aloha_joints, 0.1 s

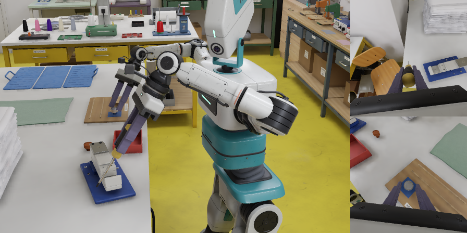R joints 75 102 -69 117 -78 61 -12, 427 -426 45, 49 24 -84, 44 -90 0, 49. L joints 149 64 -118 101 -80 83 34, 511 360 243, 55 0 -84, 0 -100 0, 29. Torso joints 396. Base. Camera 646 1449 791, -23 -89 -39, -97 26 -1
[2.599, 1.113, -2.065, 1.770, -1.397, 1.451, 0.600, 0.23, 1.304, 1.786, -1.211, 2.037, -1.354, 1.064, -0.217, 0.38, 0.396, 0.000, 0.000, 0.000]

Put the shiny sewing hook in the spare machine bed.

[2.599, 1.113, -2.065, 1.771, -1.397, 1.451, 0.601, 0.08, 1.287, 1.780, -1.229, 2.040, -1.372, 1.029, -0.213, 0.38, 0.396, 0.000, 0.000, 0.000]
